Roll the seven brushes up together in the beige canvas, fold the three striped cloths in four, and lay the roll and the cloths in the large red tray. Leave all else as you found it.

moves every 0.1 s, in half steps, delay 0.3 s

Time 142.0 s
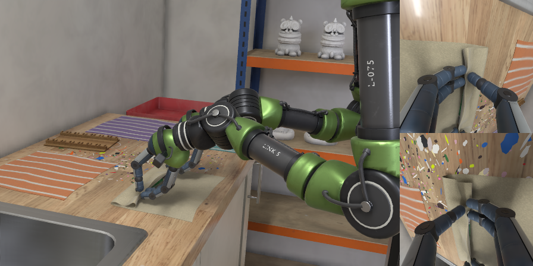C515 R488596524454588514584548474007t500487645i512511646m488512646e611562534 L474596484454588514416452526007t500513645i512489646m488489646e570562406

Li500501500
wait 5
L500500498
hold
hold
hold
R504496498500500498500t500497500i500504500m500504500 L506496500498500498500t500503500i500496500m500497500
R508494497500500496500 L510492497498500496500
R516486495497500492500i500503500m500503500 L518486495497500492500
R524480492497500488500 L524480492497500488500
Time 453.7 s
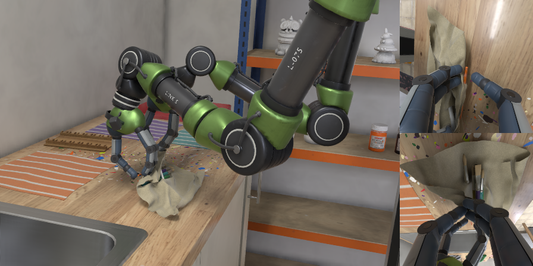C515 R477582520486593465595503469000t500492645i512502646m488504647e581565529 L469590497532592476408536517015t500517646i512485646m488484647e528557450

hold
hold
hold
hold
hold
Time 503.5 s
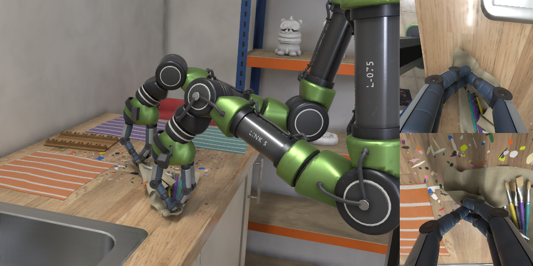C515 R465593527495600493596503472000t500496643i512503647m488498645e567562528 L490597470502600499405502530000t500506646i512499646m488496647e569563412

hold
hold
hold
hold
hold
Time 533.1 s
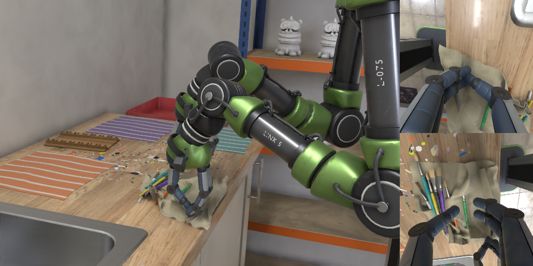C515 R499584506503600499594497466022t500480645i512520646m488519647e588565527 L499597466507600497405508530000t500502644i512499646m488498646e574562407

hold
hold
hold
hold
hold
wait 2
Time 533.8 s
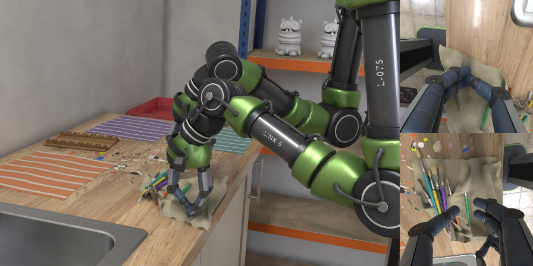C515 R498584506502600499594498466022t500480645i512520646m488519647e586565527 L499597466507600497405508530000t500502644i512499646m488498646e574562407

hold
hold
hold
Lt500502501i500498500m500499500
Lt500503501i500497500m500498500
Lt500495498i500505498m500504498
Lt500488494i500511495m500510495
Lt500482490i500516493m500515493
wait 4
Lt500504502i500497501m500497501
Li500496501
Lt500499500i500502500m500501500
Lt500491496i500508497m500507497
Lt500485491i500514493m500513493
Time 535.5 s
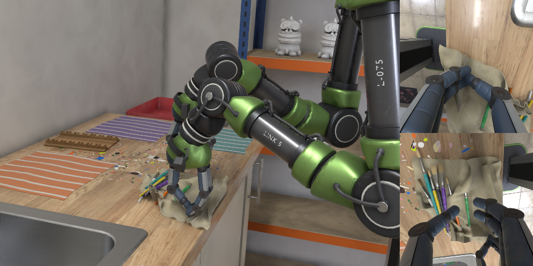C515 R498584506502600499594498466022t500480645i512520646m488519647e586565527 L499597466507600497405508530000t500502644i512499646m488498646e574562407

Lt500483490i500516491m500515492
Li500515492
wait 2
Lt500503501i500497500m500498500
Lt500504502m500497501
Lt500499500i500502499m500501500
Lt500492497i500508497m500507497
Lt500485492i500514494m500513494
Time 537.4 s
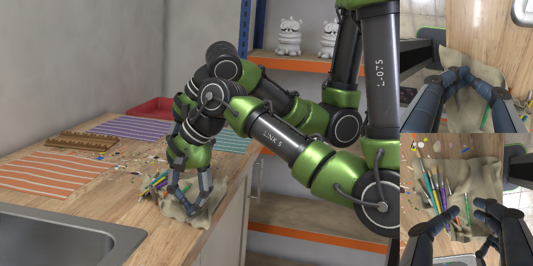C515 R498584506502600499594498466022t500480645i512520646m488519647e586565527 L499597466507600497405508530000t500502644i512498647m488497646e574562407

R492504472t500502500i500498500m500497500 L502498498506500500500t500485492
R489508463t500503499i500498499m500497499 L500498498508500499500
R487512457t500508497i500493498m500493498 L500498496510500497500t500504501i500498500m500498500
R487518453500498500500t500500501i500500501m500499500 L498498496512500497500t500505502i500497501m500497501
R487526455t500505499i500497500m500496499 L498498496512500497500i500497501
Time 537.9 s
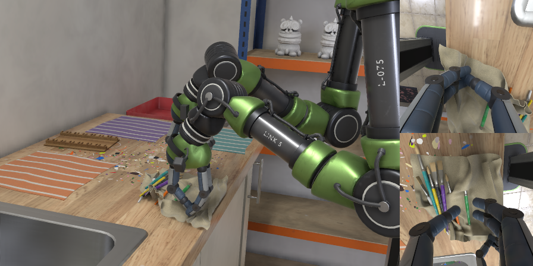C515 R497584504502600499594498466019t500482645i512519646m488517647e585565526 L499597466507600498405508530000t500500643i512499646m488499646e575561407

R489534459500498500500t500497502i500501501m500502501 L496500496514500497500t500502501i500499500m500499500
R492540468 L496498494516500499500
R497544480500498500500i500500501 L496498494518500499500t500502500
R499542490 L494498494516500499500i500499500
R502538496 L496500494514498497500
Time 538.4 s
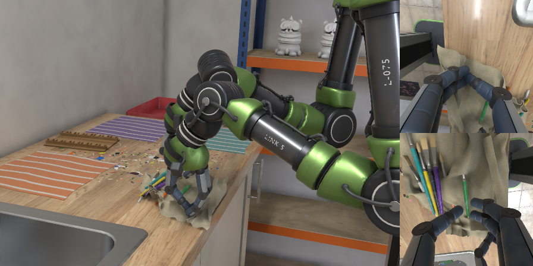C515 R494588495502600499594498467010t500487644i512515646m488513646e581564524 L498596465510599507405507531000t500503644i512497647m488496646e578561407

R502530500 L496500496510498499500t500501500
R502522500 L498500496506500500500i500499500
R502512500 L498498498504500500500
R502506500 Lt500502501
hold
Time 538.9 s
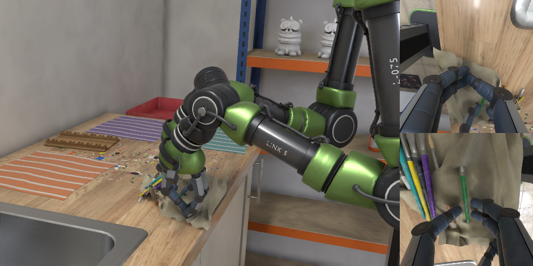C515 R493597492502600500594498467014t500484645i512515647m488514646e582565524 L497596464511598517405505531000t500503643i512497646m488496646e581560409

hold
Lt500502500
hold
Rt500503500i500496500m500497500 Li500498500
Rt500505500i500494500m500496500
Rm500496500 Lt500502501
Rt500505500i500494499m500495500
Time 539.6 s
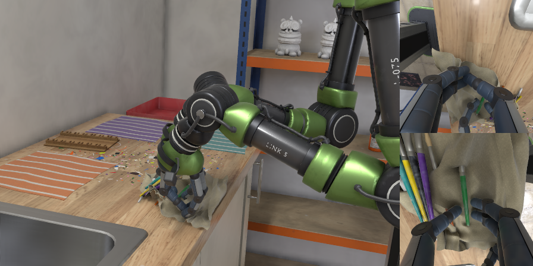C515 R493599492502600500594498467014t500484645i512515647m488514646e583565525 L496596464511598519405505531000t500503643i512497646m488497646e582560410

Rt500505500i500494499m500495500 Lm500499500
Rt500505500i500497500m500495500
Rt500502500i500499500m500499500
Rt500505498i500496499m500496499
Rt500507497i500494498m500495498 Lm500498501
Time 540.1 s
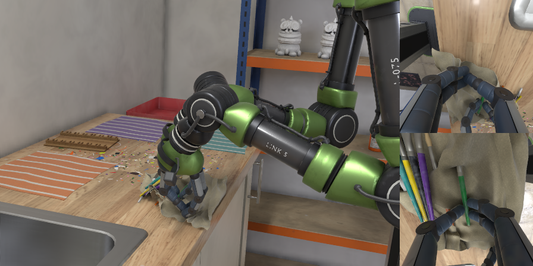C515 R493599492502600500594498467003t500489646i512509647m488510647e583565525 L496596464511598519405505531000t500503643i512496646m488497646e582560410

hold
hold
hold
Lt500502500
Rt500504498i500497498m500497499 Lm500499500
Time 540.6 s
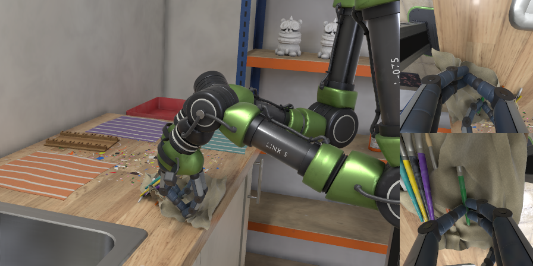C515 R493598492502600500595498467000t500492646i512507647m488507647e583565525 L496596464511598519405505531000t500504643i512496646m488496646e582560410

Rt500497500i500503500m500503500 L502500500
Rt500492501i500508501m500508501 Lt500501501
Rt500491501i500509501m500509501
Rt500491501i500507500m500508500 Li500500501
Rt500496500i500504500m500504500 Li500501500m500501500
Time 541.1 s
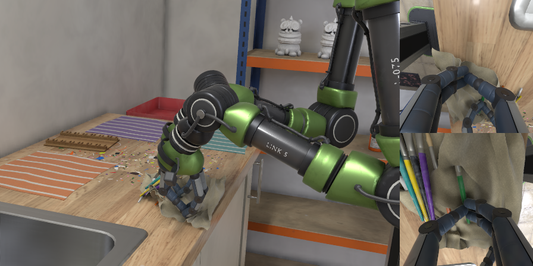C515 R493598492502600499595498467000t500494644i512505646m488505646e582565525 L496596464511598519405505531000t500505643i512495646m488496646e582560410

Rm500501500
hold
Lt500499500
hold
Li500501500
Lm500501500
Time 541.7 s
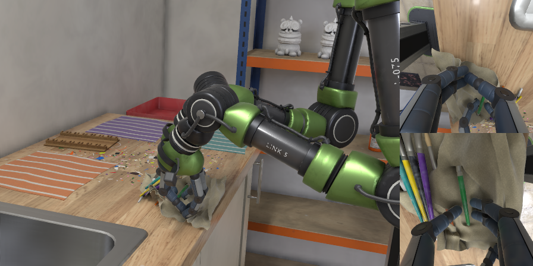C515 R493599492502600500594498467013t500484645i512514647m488514646e583565525 L496596464511598519405505531000t500505643i512495646m488495646e582560410

hold
Lt500499500i500502499m500502499
R502498502 Lm500502499
R502488502
R504474504
R504458504 Lt500498500
R504450506
R502454506
R504464506 Li500502499m500502499
R504480504500500500500
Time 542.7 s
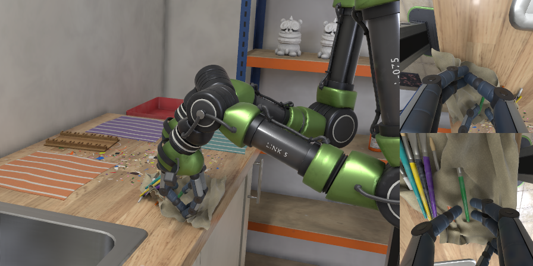C515 R493595492502600499594498467013t500484645i512514647m488514646e582565524 L496596464511598519405505531000t500505644i512496646m488496646e582560410

Li500503499
R502496500
hold
Lm500503499
hold
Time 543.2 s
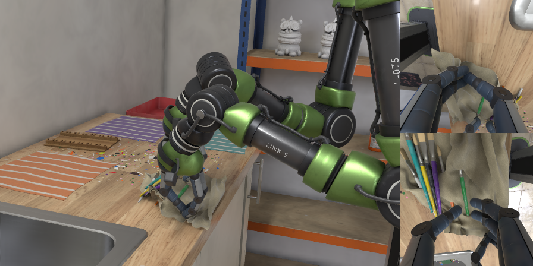C515 R494589493502600499595498467013t500484645i512514647m488514646e581564524 L496596464511598519405505531000t500504644i512496646m488496646e582560410

Rt500496502i500504502m500504502
Rt500481505i500519505m500519505
Rt500463505i500540504m500540504
Rt500451500i500545501m500545501
Rt500461496i500542495m500542495
Rt500474494i500527494m500527494
Ri500514496m500514496
hold
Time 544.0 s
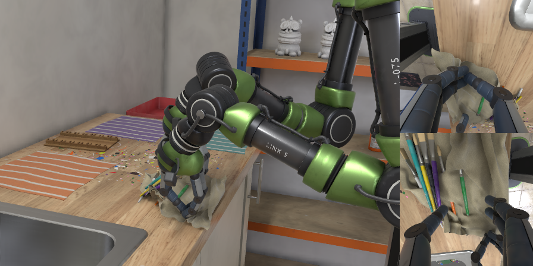C515 R493589493502600499594498467079t500451651i512547652m488547652e581564524 L496596464511598519405505531000t500504644i512496646m488496646e582560410

Rt500499500i500500499m500500499
Rt500510500i500491500m500490500
Rt500513500i500488500m500488500
Ri500488500m500488500
Rt500511500i500489500m500489500
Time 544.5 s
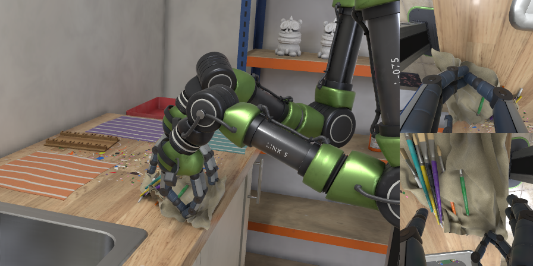C515 R493589493502600499594498467126t500426645i512572647m488572647e581564524 L496596464511598519405505531000t500504644i512496646m488496646e582560410

Rt500512500i500489500m500489500
Rt500512500i500489500m500488500
Rt500511500i500489500m500489500
Rt500511495i500489496m500489495
Rt500512490i500489491m500488490
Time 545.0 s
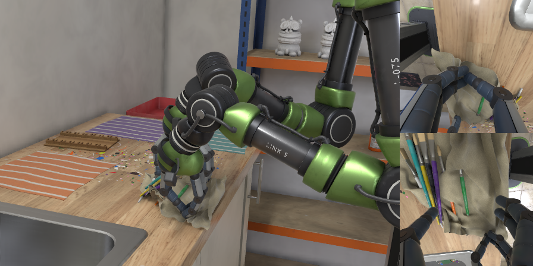C515 R493589493502600499594498467095t500443646i512556647m488555647e581564524 L496596464511598519405505531000t500504644i512496646m488496646e582560410

Rt500513484i500487485m500487484
Rt500512488i500489487m500489488
Rt500511493i500489492m500490493
Rt500511498i500490497m500490498
Rt500511499i500489499m500488499
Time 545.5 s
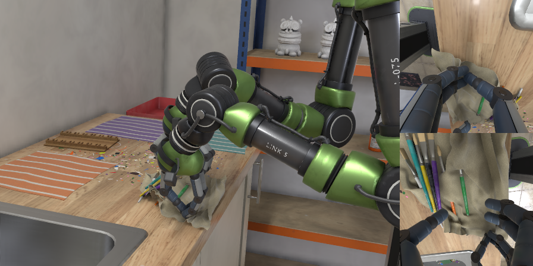C515 R493589493502600499594498467052t500465634i512534636m488533635e581564524 L496596464511598519405505531000t500504644i512496646m488496646e582560410

Rt500502499i500499499m500499499
Rt500504498i500497499m500498499
Rt500505500i500495500m500495500
Rt500504501i500496501m500496501
Rt500503501i500496501m500496501
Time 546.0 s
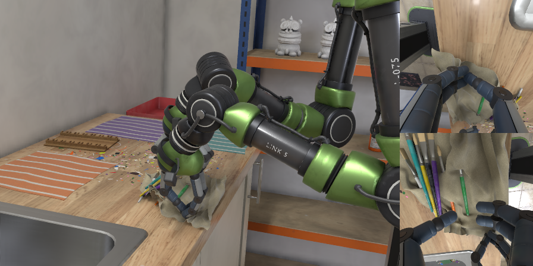C515 R493589493502600499594498467028t500477629i512523630m488522630e581564524 L496596464511598519405505531000t500504644i512496646m488496646e582560410

Rt500501500i500499500m500499500
Rt500504498i500497499m500497499
Rt500502499i500499499m500499499
Rt500503499i500497499m500498499
Rt500499501i500499500m500500501
Rm500500501
Ri500500501
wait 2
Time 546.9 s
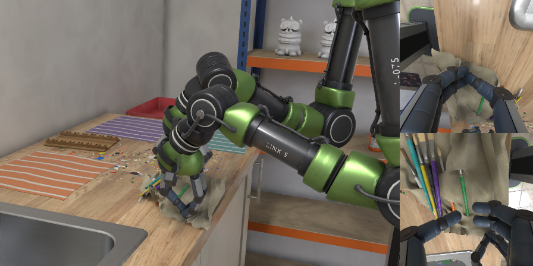C515 R493589493502600499594498467016t500483629i512517630m488517631e581564524 L496596464511598519405505531000t500504644i512496646m488496646e582560410

R502510498
R502522496500500502500
R502534494
R500540494
R502542496500500502500
R502540498500500504500
R502534500
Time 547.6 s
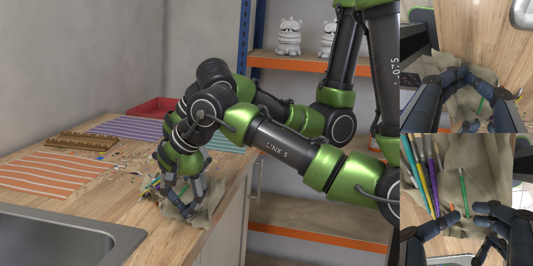C515 R493592493501600499594498467017t500483629i512517631m488517631e582565524 L496596464511598519405505531000t500504644i512496646m488496646e582560410

R502530500
R502522500
R502516500
R502508500
hold
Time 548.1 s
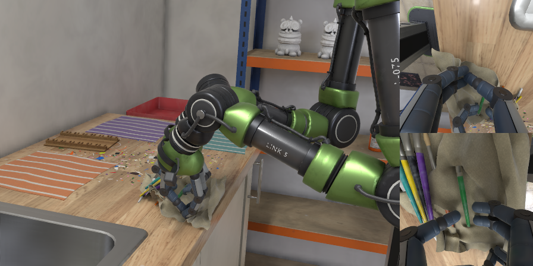C515 R493600492500600500595500467017t500483629i512517631m488517631e584565525 L496596464511598519405505531000t500504644i512496646m488496646e582560410

hold
hold
R500502500
hold
R500502502
hold
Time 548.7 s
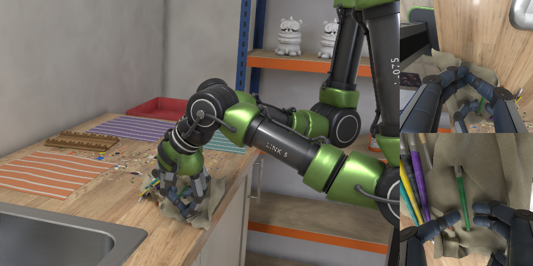C515 R493602492500600500595500467017t500483629i512517631m488517631e584565526 L496596464511598519405505531000t500504644i512496646m488496646e582560410

hold
R502500500
hold
hold
R502500500
R502502500
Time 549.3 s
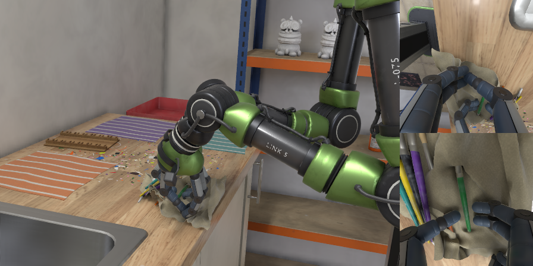C515 R493602492500600500595500467017t500483629i512517631m488517631e584565526 L496596464511598519405505531000t500504644i512496646m488496646e582560410

hold
hold
hold
hold
Rt500504500i500496500m500496500
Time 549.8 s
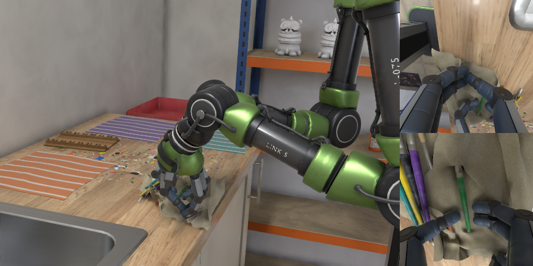C515 R493603492500600500595500467017t500483629i512517631m488517631e585565526 L496596464511598519405505531000t500504644i512496646m488496646e582560410

Rt500505500i500495500m500495500
Ri500495500m500495500
Rt500505500i500495500m500495500
Rt500505500i500495500m500495500
Rt500505500i500495500m500495500
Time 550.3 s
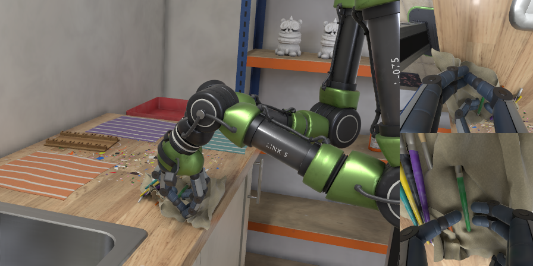C515 R493603492500600500595500467014t500484629i512515631m488515631e585565526 L496596464511598519405505531000t500504644i512496646m488496646e582560410

Rt500503500i500495500m500495500
Rt500502499i500498499m500498499
Rt500505498i500496498m500496498
Rt500505497
hold
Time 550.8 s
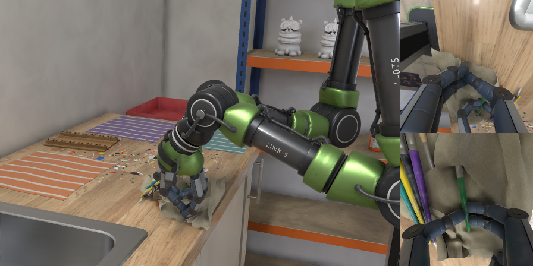C515 R493603492500600500595500467001t500491630i512509632m488509632e585565526 L496596464511598519405505531000t500504644i512496646m488496646e582560410

hold
hold
hold
R502496500
R502494502
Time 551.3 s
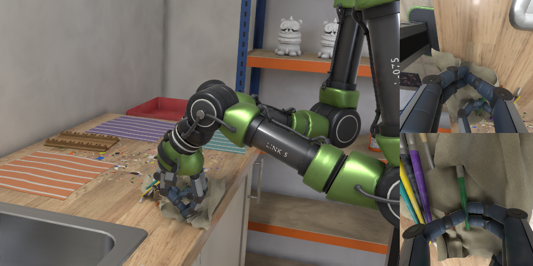C515 R493603492500600500595500467000t500491629i512508631m488508631e584565526 L496596464511598519405505531000t500504644i512496646m488496646e582560410

R502492502
R502490502
R502490502
R502490500
R502492500
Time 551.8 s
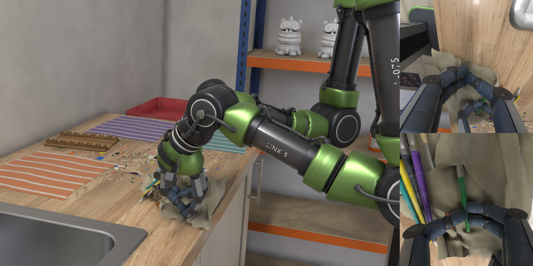C515 R493602492500600500595500467000t500492629i512508631m488508631e584565525 L496596464511598519405505531000t500504644i512496646m488496646e582560410

hold
hold
hold
Rt500504498i500496497m500496497
Rt500507496i500494496m500494496
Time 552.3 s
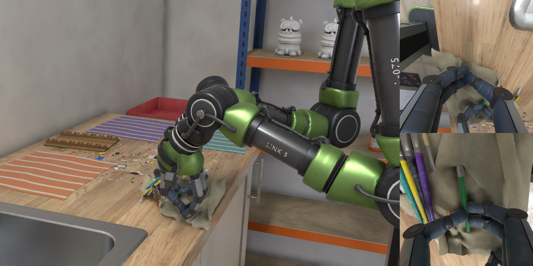C515 R493601492500600500595500467000t500492629i512508631m488508631e584565525 L496596464511598519405505531000t500504644i512496646m488496646e582560410

Rt500508495i500493495m500493495
Rm500493496
hold
hold
hold
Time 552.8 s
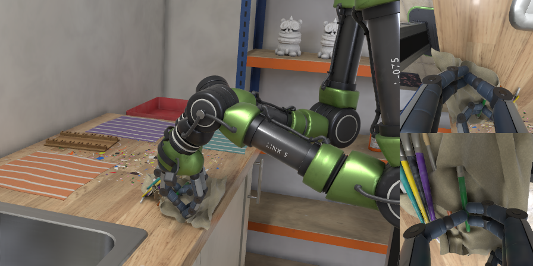C515 R493601492500600500595500467000t500493628i512508631m488508631e584565525 L496596464511598519405505531000t500504644i512496646m488496646e582560410

R502498504 L500498498498498500500
R505498508 L496498496496494500500
R505498512 L492498495492492501500
R505498514 L489500493490490503500
R505498516 L489500491490488503500
R507498516 L489500491490488503500
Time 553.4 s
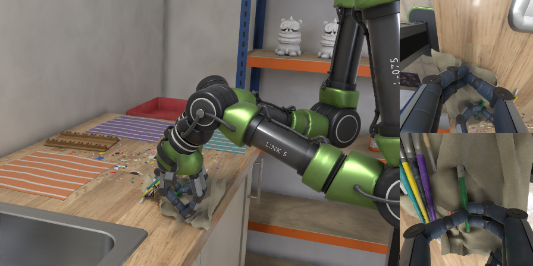C515 R493600493500600500595500467000t500493628i512508631m488508631e584565526 L496596463511598518404505529000t500504644i512496646m488496646e581560410

R507498516 L487498491490488501500
R507498514 L487498491490488501500
R505498512 L489498493490490501500
R505498510 L492498495492492501500
hold
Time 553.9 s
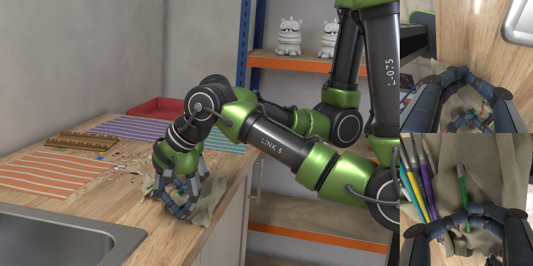C515 R494600496500600500595500467000t500493628i512508631m488508631e586565526 L493596461509599512402506521000t500504644i512496646m488496646e579561410

hold
hold
hold
R502500504 L500500496498498502500
L497500492
R504498506 L497500488496498502500
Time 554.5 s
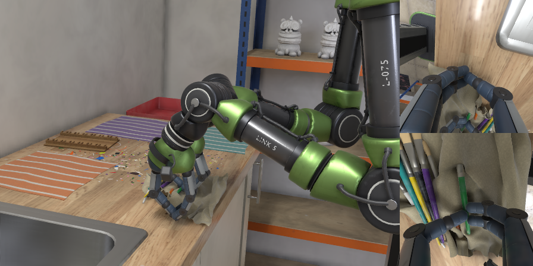C515 R494600497500600500595500467000t500493628i512508631m488508631e587565527 L491596460508599508402507516000t500504644i512496646m488496646e576562411

R504498506 L497498486496498500500
R505498508 L495498486496498500500
L495498486496498500500
R505498508 L495500486496498502500
L495500486496498502500
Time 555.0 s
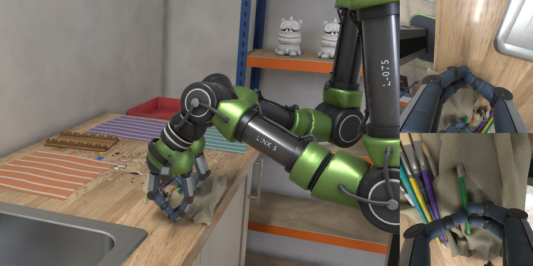C515 R495600498500600500595500467000t500493628i512508631m488508631e588565527 L490596459507600506401506515000t500504644i512496646m488496646e576562411

R504500506 L495498486496498502500
R502500506 L495498488
hold
R502498502
hold
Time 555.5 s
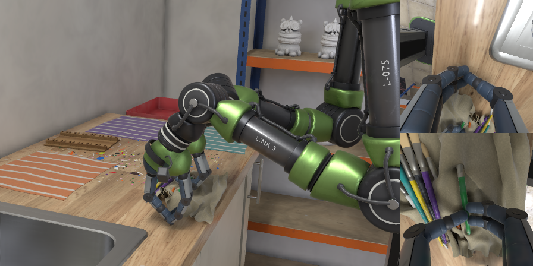C515 R495600500500600500595500467000t500493628i512508631m488508631e588565528 L489596456506600504401506513000t500504644i512496646m488496646e576562412

hold
hold
hold
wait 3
L504490506t500501500i500501500m500501500
L507480512500502500500t500509501i500493500m500493500
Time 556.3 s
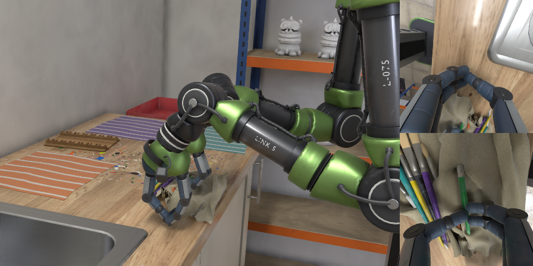C515 R495600500500600500595500467000t500493628i512508631m488508631e589565528 L488596455506600503401506513000t500504644i512496646m488496646e576562412

L509470521502504502500t500517501i500486500m500486500
L512470529502506502500t500519501i500482500m500482500
L515478541502506502500
L517488549502508502500
L520494557504510502500t500502500
L520498559504510502500
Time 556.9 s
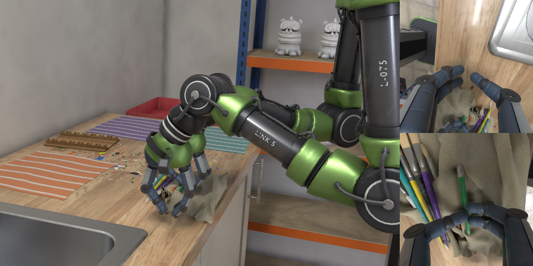C515 R495600500500600500595500467000t500493628i512508631m488508631e589565528 L489593458505600504401505515016t500518645i512485646m488485647e575562412

L520500561504510502500
L520506557504510502500
L517516545
L512528529502506500500
L507532516
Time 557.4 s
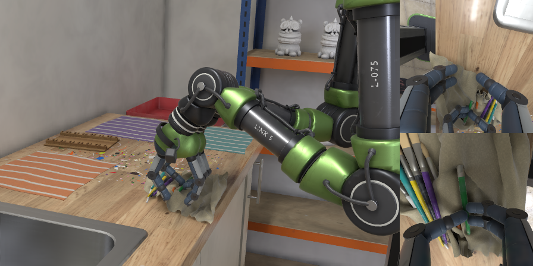C515 R495600500500600500595500467000t500493628i512508631m488508631e589565528 L493591469504600505402503521030t500525645i512477647m488477647e571563411

L505532508
L504526502
L502520500
L502512500
hold
